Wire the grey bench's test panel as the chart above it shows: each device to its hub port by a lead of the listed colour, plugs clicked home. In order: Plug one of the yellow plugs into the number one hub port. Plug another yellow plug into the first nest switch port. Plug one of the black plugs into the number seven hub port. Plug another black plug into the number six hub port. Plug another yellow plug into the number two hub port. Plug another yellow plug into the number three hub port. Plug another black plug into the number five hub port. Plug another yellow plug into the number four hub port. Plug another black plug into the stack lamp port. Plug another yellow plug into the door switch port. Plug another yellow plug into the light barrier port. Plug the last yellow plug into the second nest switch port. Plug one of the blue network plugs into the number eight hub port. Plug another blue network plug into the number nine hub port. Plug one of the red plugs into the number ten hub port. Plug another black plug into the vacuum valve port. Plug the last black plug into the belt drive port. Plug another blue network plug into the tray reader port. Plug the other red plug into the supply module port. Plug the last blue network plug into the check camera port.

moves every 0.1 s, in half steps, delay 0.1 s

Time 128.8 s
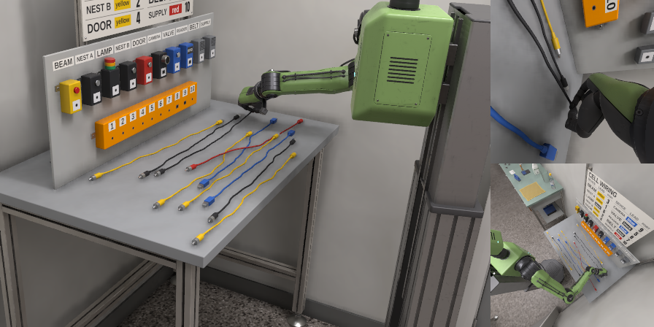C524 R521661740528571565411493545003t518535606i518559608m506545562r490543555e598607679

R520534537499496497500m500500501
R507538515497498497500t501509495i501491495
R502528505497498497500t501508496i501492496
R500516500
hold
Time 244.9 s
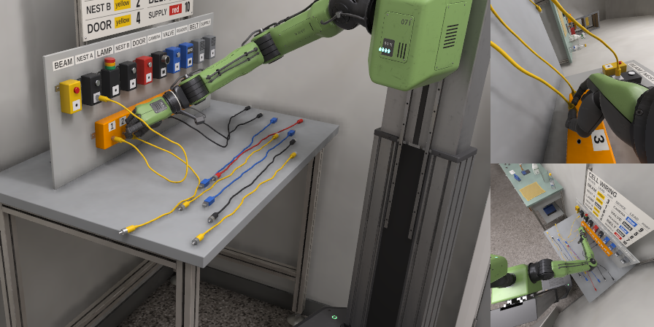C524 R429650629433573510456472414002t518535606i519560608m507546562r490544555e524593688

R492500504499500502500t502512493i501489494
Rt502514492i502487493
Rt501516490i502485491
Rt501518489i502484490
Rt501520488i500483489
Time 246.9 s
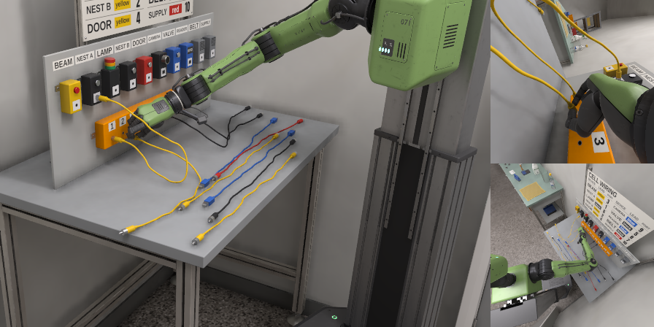C524 R431650628433574511456474414002t517536607i518560608m507546562r490544555e525593689

R498498499498502499500
R496498499494502498500
R494498498492502497500
R494498498494502500500
R491498501496502500500
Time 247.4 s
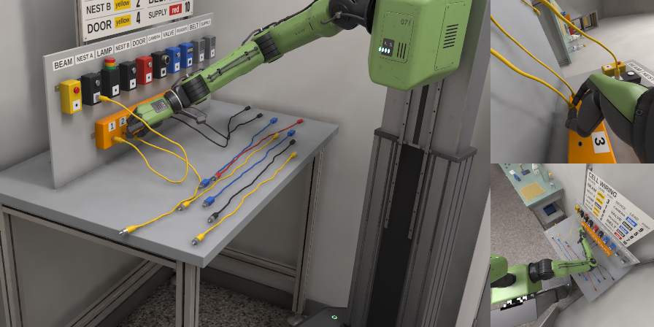C524 R430649628434575509455471416002t517536607i518560608m507546562r490544555e524593688

R492500504
R492500504497500501500
R493500502
R493498502497502501500
R492500504t501511493i502490494m500499501r500499501
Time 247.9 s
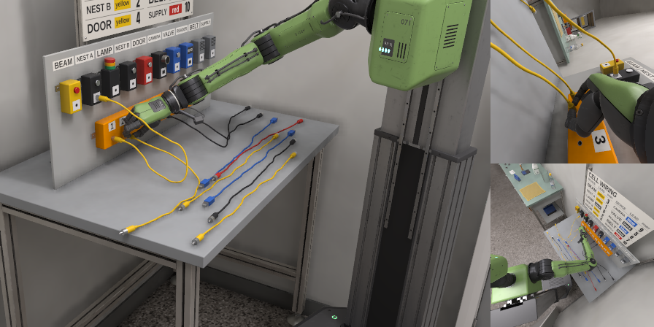C524 R428649628434574508454468417002t519535607i518560608m507546562r490544555e524594687

R492500504t501513492i503488493
Rt501515491i503486493
Rt500517490i502485492
Rt500519488i500484490
Rt500520487i498484489
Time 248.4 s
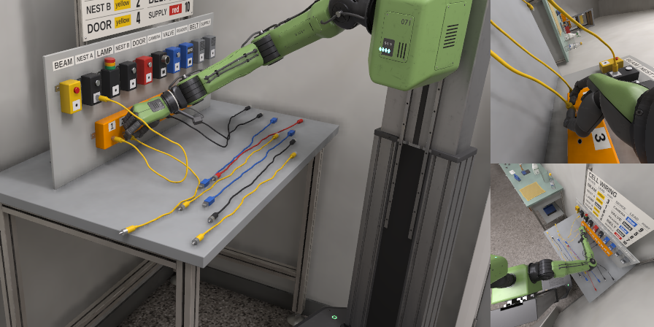C524 R428650629434574508454468417002t520535607i522559608m507545563r490543556e524595687

hold
R499500502
R504500501
R508500501503498499500
R509500499t500519488i503485491
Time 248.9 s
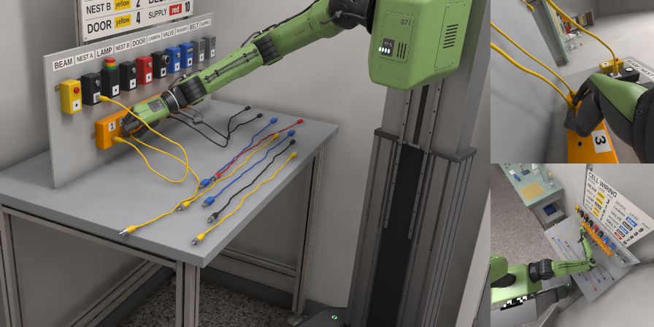C524 R429649628434575508455469416002t519535607i518559608m507545563r490543556e524594687

R510498497503500499500t500516490i502488493
R510498495r500501499
R508498495501500498500t500511493i502492496m500501499
R505500498t500510494
hold
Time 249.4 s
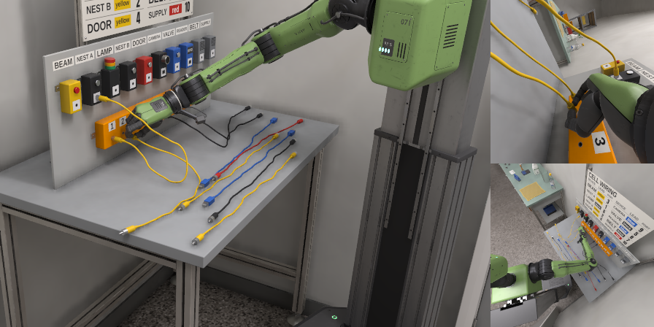C524 R430649627435575509454470416002t518535607i519559608m507545562r490544555e524593688

hold
hold
hold
hold
hold
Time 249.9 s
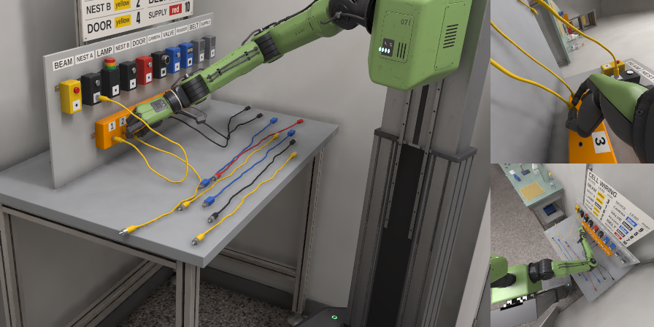C524 R430649628435575509454470416002t517535607i519559609m507546562r490544555e524593688

R500500500498500499500
R499502502494498498500
R499502502492498497500
R497502501492498497500
R497500501
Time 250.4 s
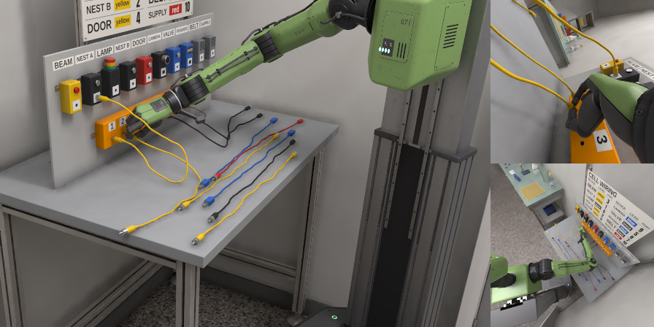C524 R430650628436576505455467417002t517535606i519559609m507546562r490544555e524593688

R495500502497498501500
R495500502497498501500
R495500502
R495500502497500501500
R493498502
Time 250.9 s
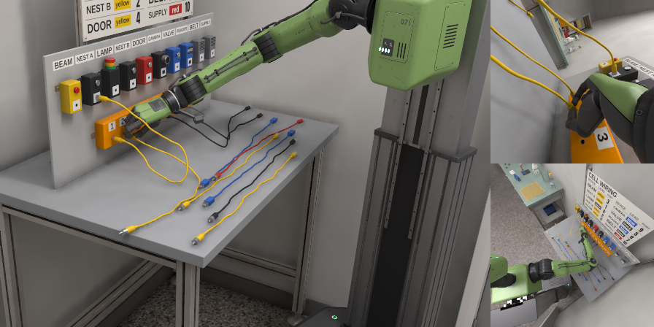C524 R429650628435576502456465417002t517535606i519559609m507546562r490544555e524593688

R496498500504502501500
R497496501509504503500t502512493i501490494m500499501r500499501
R497496501513504505500t502514492i501488493
R499496502515502506500t502515491i502487492
R501496503515502506500t502517490i503485491
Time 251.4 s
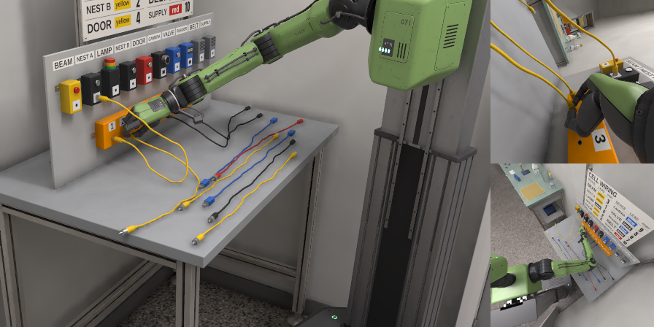C524 R428649629433573510455471415002t519535607i518559608m507545563r490543556e524594687

R501496503513504505500t502519488i504484490
R499496502509502503500t502520487i503483488
hold
Rt501520487i504483489
hold
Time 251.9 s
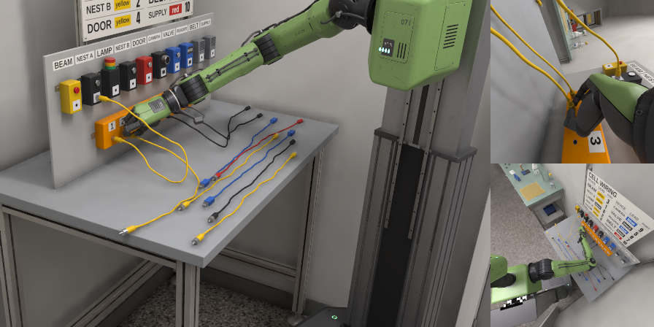C524 R428649629432571515455475414002t520535607i518559608m507545563r490543556e524594687

hold
R495500507
R492500510500502500500
R491500512
R490502511
R490502511500500500500
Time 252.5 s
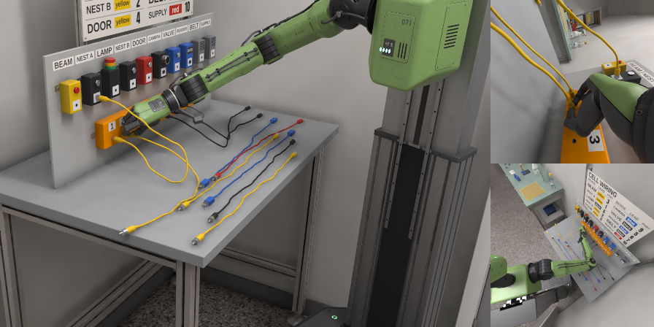C524 R428648629431571515455474415002t520535607i518559608m507545563r490543556e524594687

R489502513
R488504515500502500500
R488504515
R489506513
R492506510500500500500
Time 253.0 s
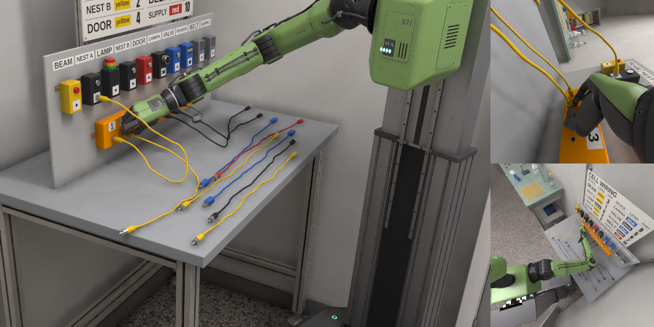C524 R427648630431571514455474415001t520536606i518559608m507545563r490543556e524594687

R493506506t499519488
R496504505
hold
R496504505
hold
hold
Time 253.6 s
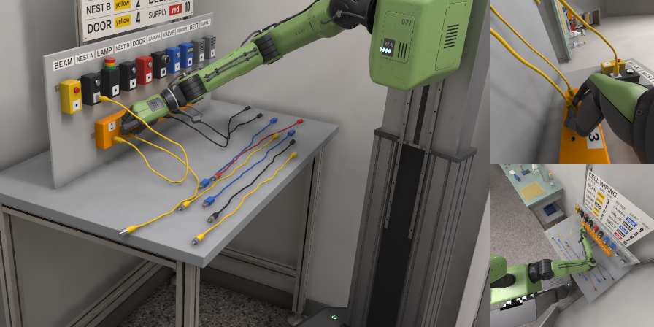C524 R427648630431571514455473415001t519536606i518559608m507545563r490543556e524594687

Rt498515491i503486492
Rt498512493i502489494
R497504503t498509495i502491496
Rt498508496i501493497
R500504500t498506496i501494497
R505504498501500498500t499505497i501495498
R508504496i501496498
R510502495501500498500t501504498
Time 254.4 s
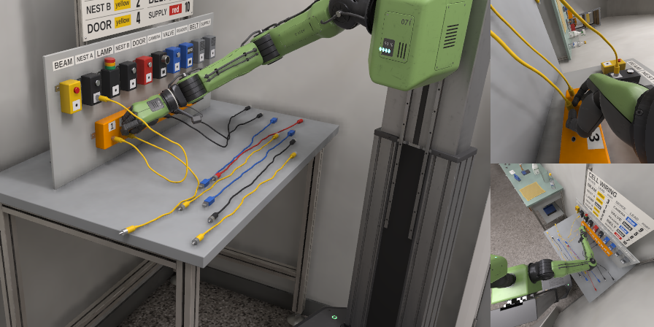C524 R427648630431571515455474415001t516536606i518559608m507545563r490543556e524594687

R513500494503500499500i501496498
R514500492503500499500m500500501r500500501
R510500495i501497498
Ri500497498m500500502
Rt501503498r500499501
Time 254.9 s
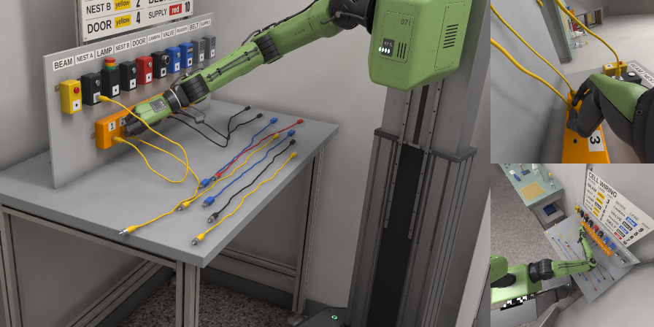C524 R429649629432572516454476414001t516536606i519559608m507545564r490543557e524593688

Rt501501499i500498499m500500502r500499502
hold
Rt500501500i500499500m500499500r500501500
Rt500499500i500501500m500500499r500501498
Rt500498501i500503500
Rt500496501i500504500r500500499
Rt500497500m500500503r500499503
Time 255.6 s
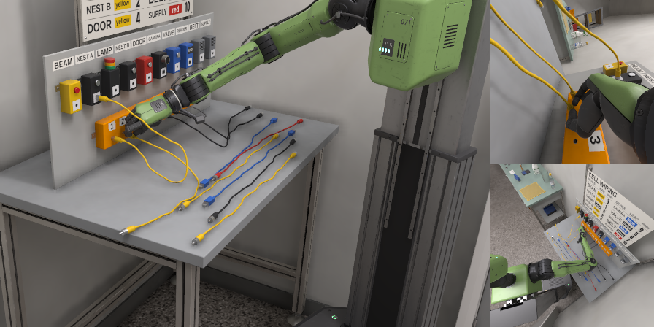C524 R430649629432572516454476414004t516534606i518562608m507545565r490543557e524593688

Rt501497500m500499505r500499505
Rm500500506r500499505
Rm500500506r500499505
Rr500499504
Rm500499503r500499503
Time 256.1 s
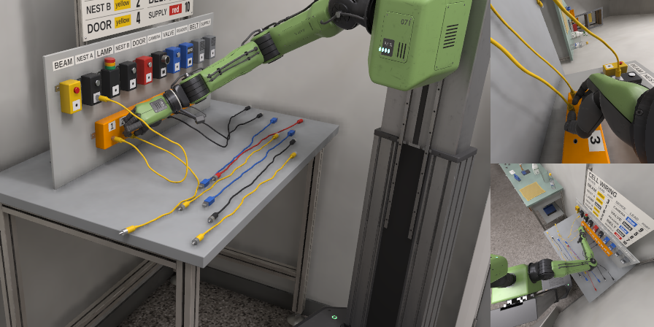C524 R429649629432572516454476414007t517531606i518563608m507544573r490541565e524593688

Rr500499502
hold
R501500498
R506504496500500500500
R513506494503500499500
R518506492
R516506491503500499500
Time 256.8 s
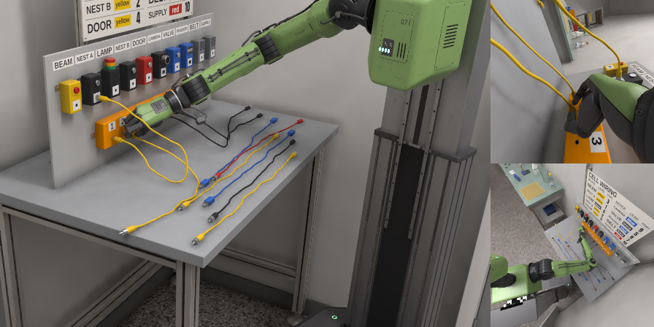C524 R431650628433572516454477414007t517531606i518563608m507543574r490540566e525594688

R510504495
hold
hold
Rt500504500i500495500
Rt500505500
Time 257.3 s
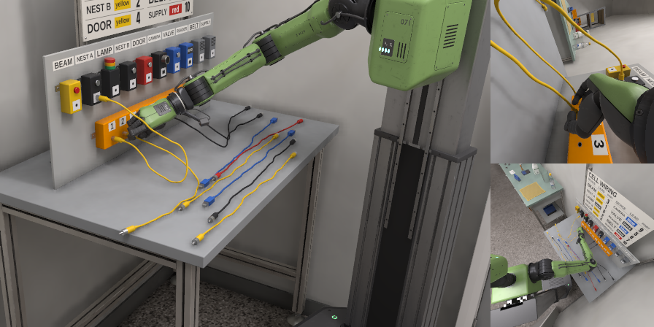C524 R433650627433572517454478414004t517533606i518561608m507543574r490540566e525595688

Ri500495500
Ri501494499
hold
Rt500501500i501495500
Rt500502500i499500500
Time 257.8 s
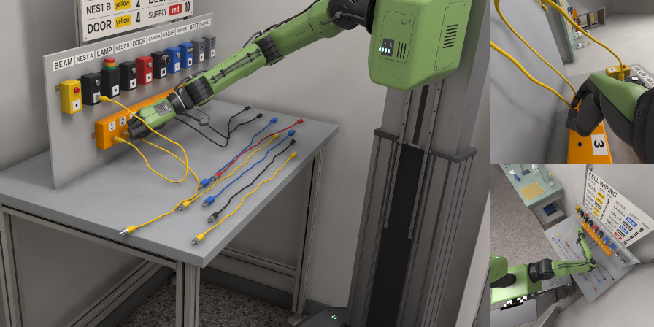C524 R433650627433572517454478414000t517536607i519555608m507543574r490540566e525595688

Rt500503500i500501500
Rt501502498i501495497
Rt501509494i502487493m500500498r500501498
Rt502515490i504482489m500500497r500500497
Rm500500497
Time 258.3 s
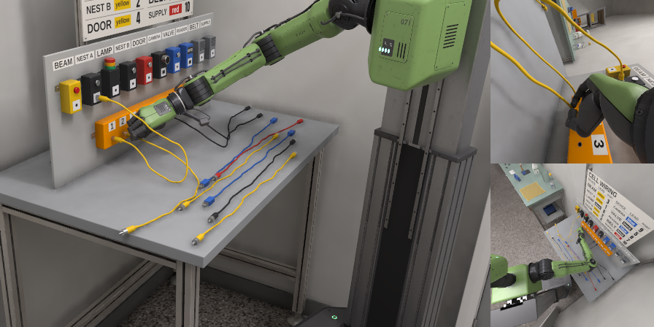C524 R433650627433573517454478414000t518537606i521552607m507543572r490541564e525595688

Rt501514492i501486491m500500497r500500497
R500496500t502515492i503486491m500500497r500500497
R497494501502500501500t502514492m500500497
R493494502t501512494i502489493m500500497r500500497
R490496505499500502500t502514492i503487491m500500497
